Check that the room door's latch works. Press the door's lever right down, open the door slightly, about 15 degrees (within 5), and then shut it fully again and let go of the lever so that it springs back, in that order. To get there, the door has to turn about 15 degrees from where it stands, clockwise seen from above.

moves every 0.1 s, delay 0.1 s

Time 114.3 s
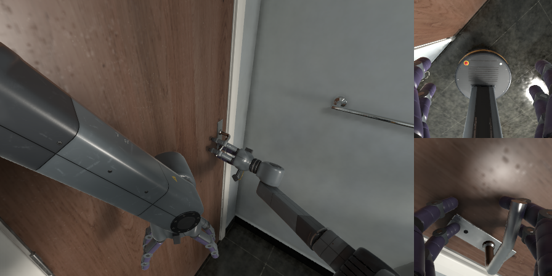C535 R513641436420499559464421451069t522447678i522535677m478557677r478446677e588621295 L485635319500600500599500516151t522588676i522412676m478412676r478588676e435484274

R515492480487499510500t500471498i500540501m500526499r500473499
R527493473490499508500t500482499i500541496r500482499e530501474
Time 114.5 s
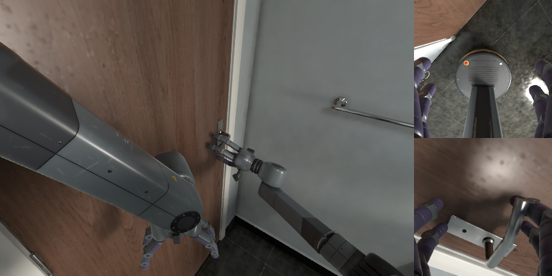C535 R515639433420499560471413460113t522426676i522558680m478574677r478426676e592621292 L485635319500600500599500516151t522588676i522412676m478412676r478588676e435484274

R536494469493499506500t500492500i500533493
R539496467496499504500t500498500i500515495
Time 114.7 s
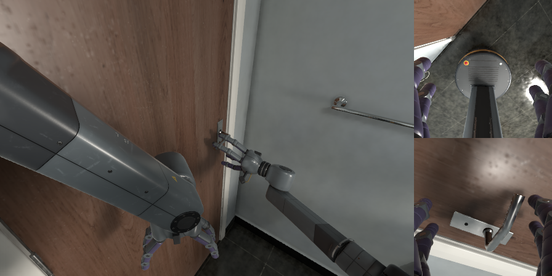C535 R522638426420500560476409467151t522413676i522585678m478587676r478414676e599621286 L485635319500600500599500516151t522588676i522412676m478412676r478588676e435484274

R537497470498499503500i500499499
R531498474499499502500i500493501
